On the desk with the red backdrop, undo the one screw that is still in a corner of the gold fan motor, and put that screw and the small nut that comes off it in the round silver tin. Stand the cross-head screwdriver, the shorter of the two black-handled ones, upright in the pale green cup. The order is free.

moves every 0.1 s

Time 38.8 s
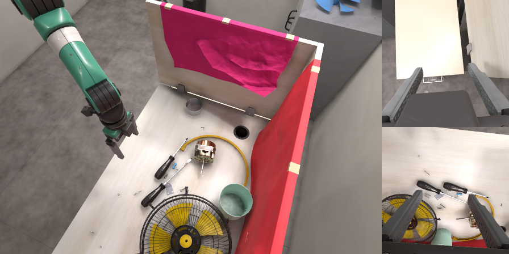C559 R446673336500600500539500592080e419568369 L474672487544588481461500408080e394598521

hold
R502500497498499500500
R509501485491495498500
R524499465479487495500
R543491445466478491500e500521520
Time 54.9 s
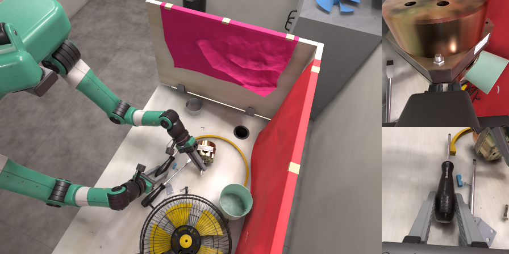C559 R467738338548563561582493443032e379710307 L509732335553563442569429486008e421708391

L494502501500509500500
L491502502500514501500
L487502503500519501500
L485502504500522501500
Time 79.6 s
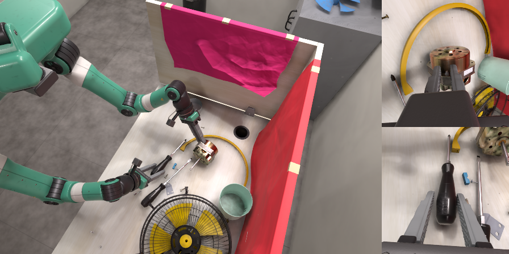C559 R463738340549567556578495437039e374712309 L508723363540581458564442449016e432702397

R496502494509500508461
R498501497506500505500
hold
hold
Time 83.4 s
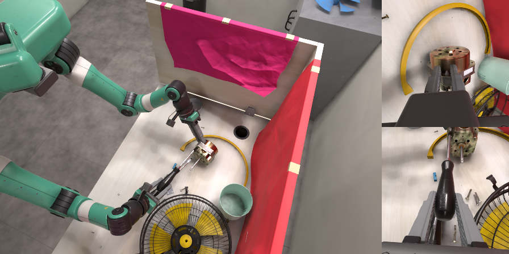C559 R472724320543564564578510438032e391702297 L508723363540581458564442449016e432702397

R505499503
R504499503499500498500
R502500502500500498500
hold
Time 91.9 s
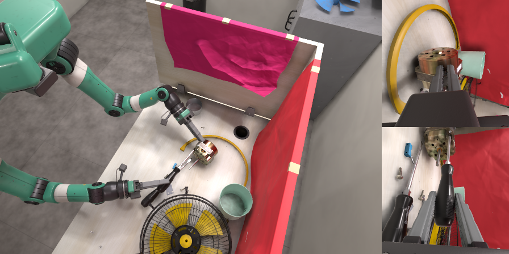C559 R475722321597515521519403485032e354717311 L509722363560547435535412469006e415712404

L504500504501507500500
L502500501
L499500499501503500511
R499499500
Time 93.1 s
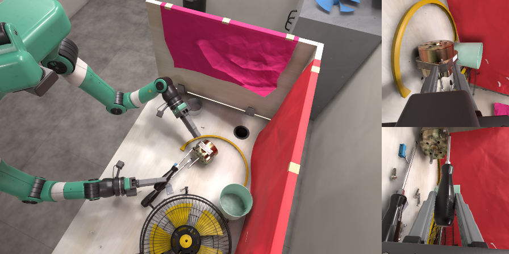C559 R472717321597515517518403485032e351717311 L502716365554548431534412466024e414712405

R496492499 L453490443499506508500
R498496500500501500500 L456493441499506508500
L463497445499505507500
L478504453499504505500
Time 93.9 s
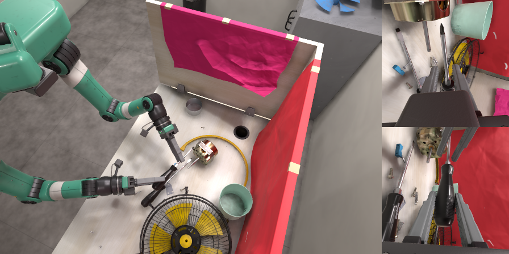C559 R471715320598515515517403485032e351717311 L487717338543553426541416464024e410713397

hold
hold
L501500500500500500476
hold
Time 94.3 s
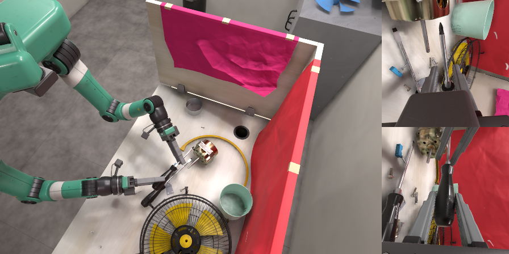C559 R471716320598515515517403485032e351717311 L488717337543552426541416464024e410713397

hold
L500500500
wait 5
R500499500
hold
R500498500
hold
hold
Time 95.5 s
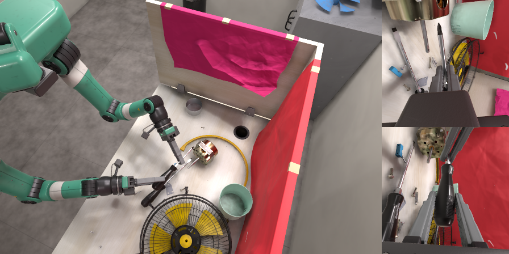C559 R471716320598516515518403485032e351717311 L488717337543552426541416464006e410713397

hold
R500499500500500500518
hold
hold
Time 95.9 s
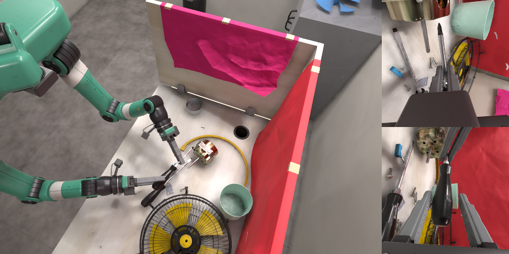C559 R471715320598515515518403485050e351717311 L488718337543553426541416464006e410713397

hold
R501501501502499501500
R503502501504498502500
R506503502508496506500
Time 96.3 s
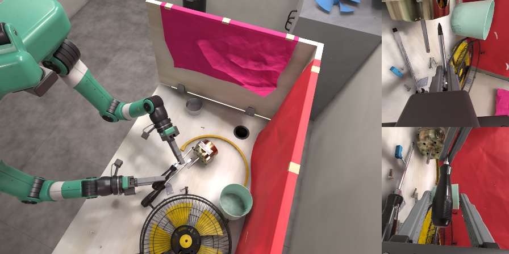C559 R471715321597516517519403484050e351717311 L488717337543553426541416464006e410713397

R510505504514493511500
R514506506519490515500
R516507508524488518500
R515506510526487520500
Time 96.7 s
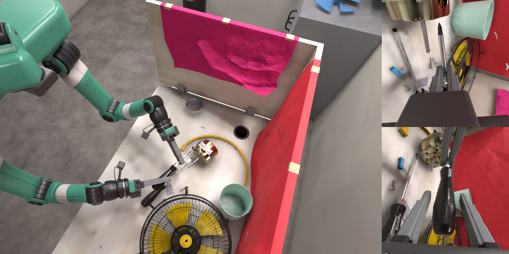C559 R476717322592526530535412468050e358716310 L488717337543552426541416464006e410713397

R513506512528487521500
R511505513528488521500
R510505514529490521500
R509505513526492519500
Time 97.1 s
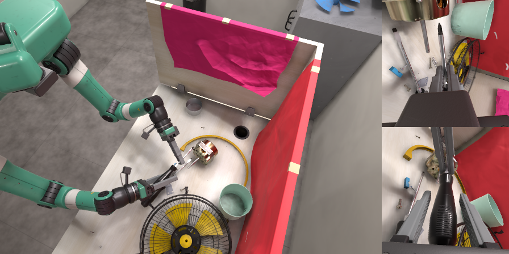C559 R479719326581533549557434450050e370714307 L488717337543552426541416464006e410713397

R508504512521494515500
R507504509515496510500
R506503507
R504502505
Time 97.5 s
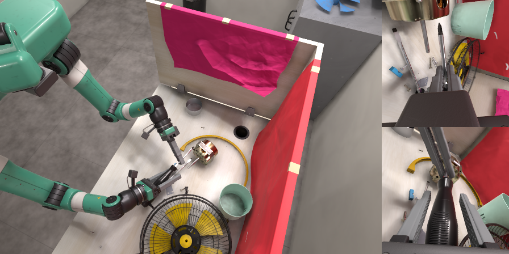C559 R481720329575532558565449444050e376711305 L488717337543552426541416464006e410713397

R503502503
R502501502500500501460
R502501501500500500460
R501500501500500500460
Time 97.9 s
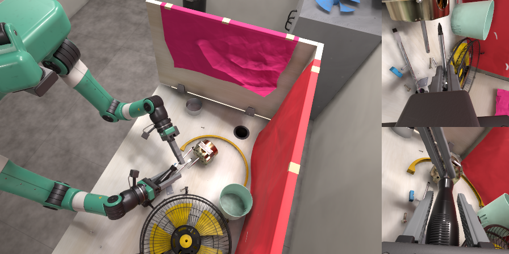C559 R482721330575533558566450444035e377711305 L488717337543552427541416464006e410713397

R501500501500500500460
R501499500500500500490
R501499500500500500490
R501499500500500500490
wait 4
L499501499500501500515
hold
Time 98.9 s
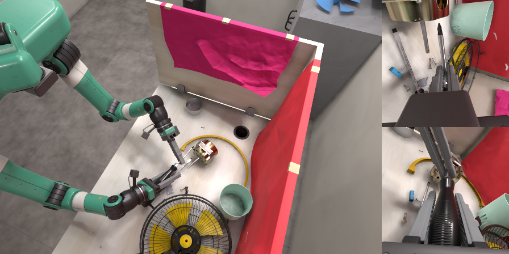C559 R482721330575533558566450444033e377711305 L488717337543552426541416464006e410713397

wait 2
R500500500 L500500500
hold
L499498502
L498496504
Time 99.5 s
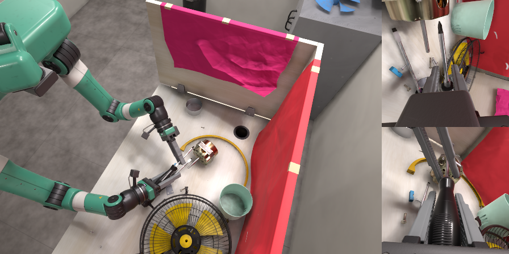C559 R482721330575533558566450444033e377711305 L488717337542552426541416464021e410713397

L495490510
L491484516
R500501500 L497482526503499502496
R499502501501501502500 L511487537509498505500
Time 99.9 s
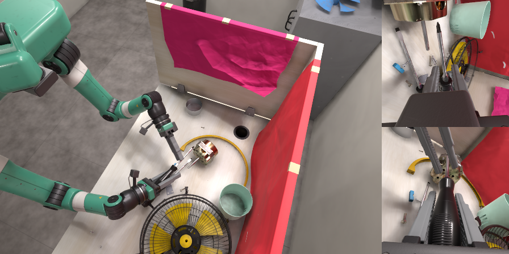C559 R482721330574533558566450444033e377711305 L486714341542553426541416464018e410713398

R499504502503502504500 L527494547515497508500
R498506504506503507500 L539500555520497511500
R497509506508503509500 L545503558523496512500
R496511507510504510500 L546505558523496512500
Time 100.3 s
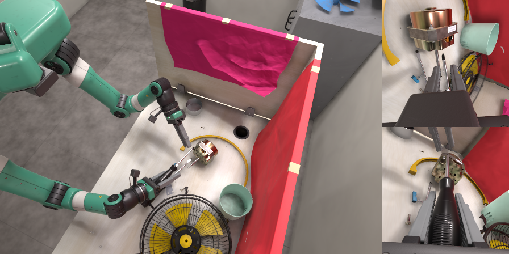C559 R481722330574534558567455441033e377711305 L493713353540565436548425454017e424707400

R496513507510504511500 L541509547520496510500
R495513507510505512500 L531515527514497507500
R496512507509504511500 L522521508
R497509507508503509500 L515526493504499502500
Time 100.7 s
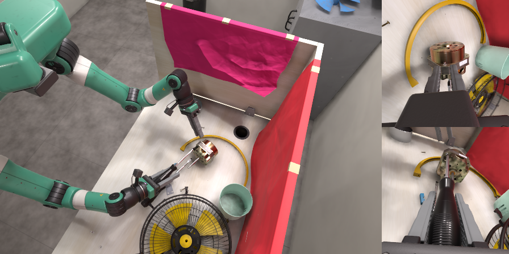C559 R480726333573536558568471433033e376711306 L506716366534581452557442442017e436699400

R499506506506502506500 L510523489
R502502505504501504500 L506516490
R503500504 L503510493
L501506495
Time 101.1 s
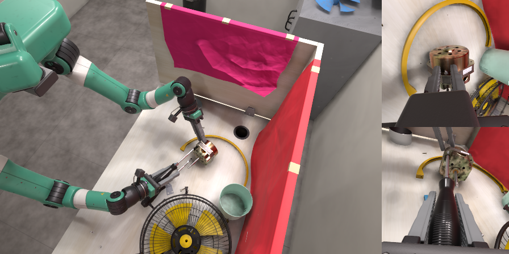C559 R480727334572537559569478430033e376711307 L508722364533582453557443441017e436699398

R501500502 L501504497
L500503497
L500504497
hold
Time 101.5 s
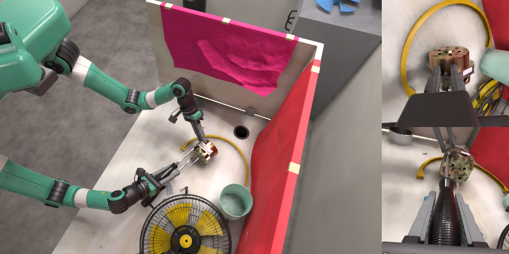C559 R480727335571537559569479430033e377711307 L509723363534582453557442442017e435699398

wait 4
R500499498
hold
hold
R501500498
hold
R500500498
hold
hold
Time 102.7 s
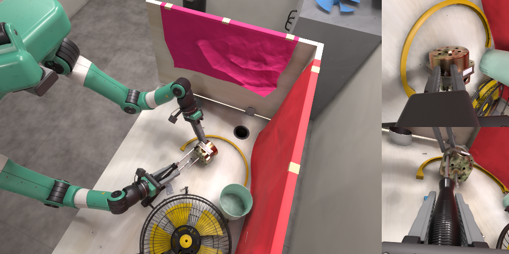C559 R480727335571537559569479430033e377711307 L509723363534581453557442442017e435700398

hold
R501500499
R503499500
R504499500
hold
R503499500
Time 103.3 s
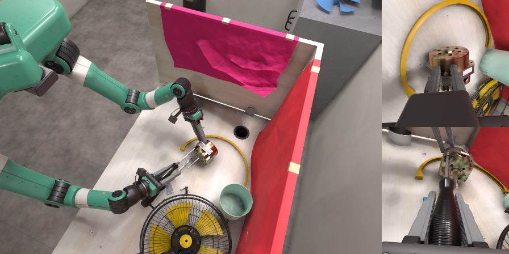C559 R481727335571537559569479430033e378711307 L509723363534581453557442442017e435700398

hold
hold
R500500499
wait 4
R501500500
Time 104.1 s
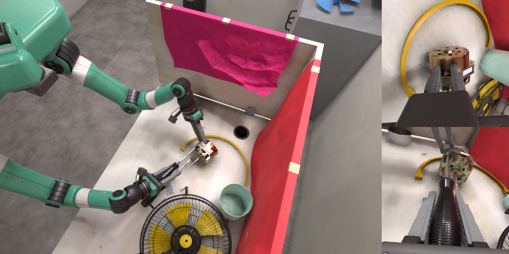C559 R482727335571537559569479430033e378711307 L509723363534581453557442442017e435700398

hold
R502499501 L499503496
R502499501
R504499502
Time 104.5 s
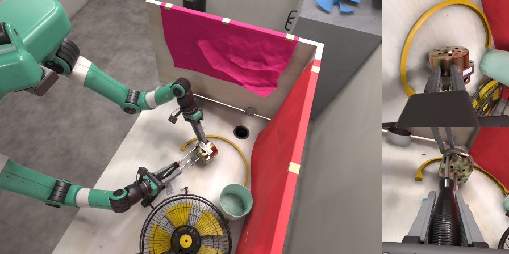C559 R482727336571537559569479430033e378710307 L509723363534581453557442442017e435700398

R505500503 L498504495
R506500504 L497504495
R506500504 L496503494
R506499503495501495500
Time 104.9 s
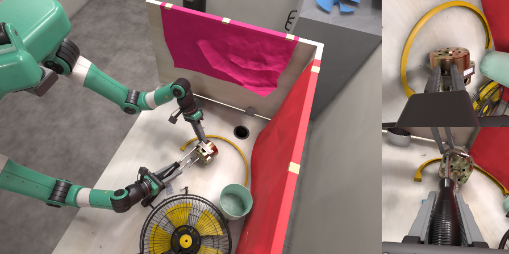C559 R483727336571537559569479431033e379710307 L509723364535582454557442442017e435700398

R506498502489501490500
R507498501483501484500
R508497500479500480500
R508496500476500477500
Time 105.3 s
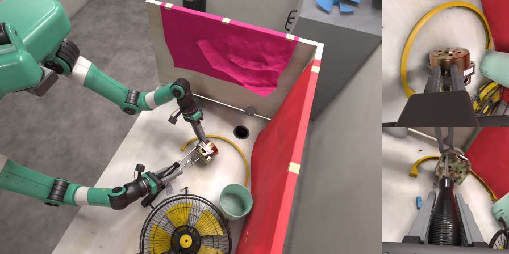C559 R484727335577534553563458435033e376711308 L509723364536582455558443442017e435700398

R508496500475500476500
R508495500474500476500
R508495500474500476500
R508494500474500476500
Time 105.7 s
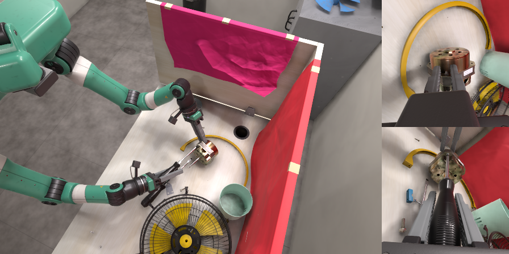C559 R485726334585527546550430449032e372713309 L509723364536582455557443442017e435700398

R508494501475500476500
R507494501476500477500
R506494500478500479500
R502495497483501484500 L497503494
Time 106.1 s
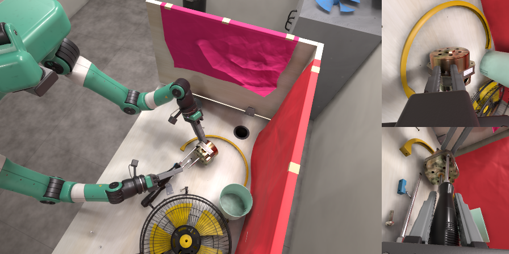C559 R486724334590518541532411468031e370714310 L509723363536582455557443442017e435700398

R497497494490501490490 L499503496
R495499493495501495490 L499503497
R495499493498500498490
hold
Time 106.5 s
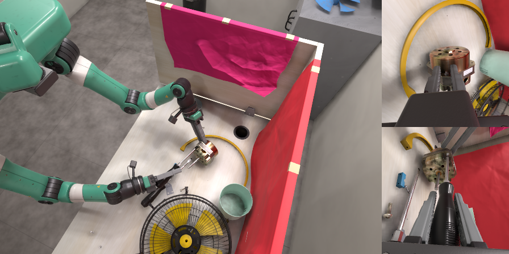C559 R485723332591515539526407474030e368714310 L509723363534582453557442441017e435700398

hold
hold
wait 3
L500501498499501499500
L500499499498501498483
